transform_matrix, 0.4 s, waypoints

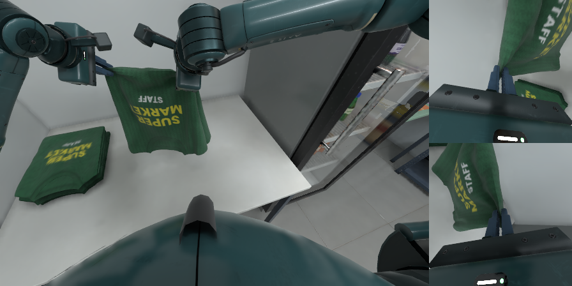R 531 50 1231, 76 28 -58, 63 -11 77, 7. L 569 256 1231, 77 -7 -63, -62 12 -78, 7. Base. Head -4 48. Camera 108 -6 1423, 67 -5 -74, -7 -100 0
right matrix: -0.150 0.628 0.764 0.531 0.954 -0.110 0.278 0.050 0.259 0.771 -0.583 1.231; gripper: 0.007
left matrix: -0.124 -0.620 0.774 0.569 -0.991 0.116 -0.066 0.256 -0.049 -0.776 -0.629 1.231; gripper: 0.007
base: 0.000 0.000 0.000
head: -0.071 0.839

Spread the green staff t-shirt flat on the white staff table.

right matrix: -0.150 0.627 0.765 0.531 0.954 -0.110 0.278 0.050 0.258 0.771 -0.582 1.231; gripper: 0.006
left matrix: -0.125 -0.620 0.775 0.570 -0.991 0.116 -0.067 0.256 -0.049 -0.776 -0.629 1.232; gripper: 0.006
head: -0.073 0.839
